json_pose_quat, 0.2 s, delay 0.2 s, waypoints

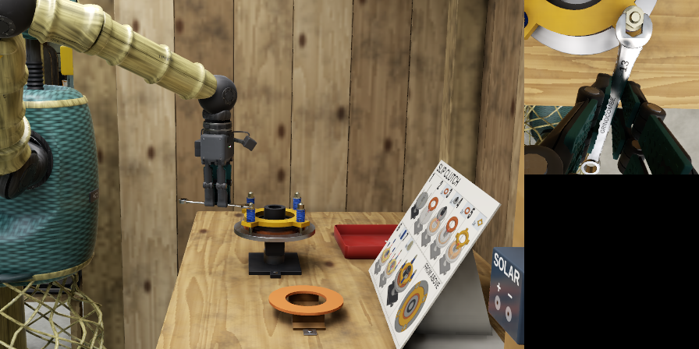R 585 -234 172, 0 0 -100, -11 -99 0, 13. Base. Camera 881 -1688 512, -13 97 -19, 99 14 1
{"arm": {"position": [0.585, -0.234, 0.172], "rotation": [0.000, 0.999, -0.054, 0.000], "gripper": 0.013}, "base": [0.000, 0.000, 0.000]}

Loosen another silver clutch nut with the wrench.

{"arm": {"position": [0.589, -0.236, 0.173], "rotation": [0.000, 0.999, -0.037, 0.000], "gripper": 0.000}}
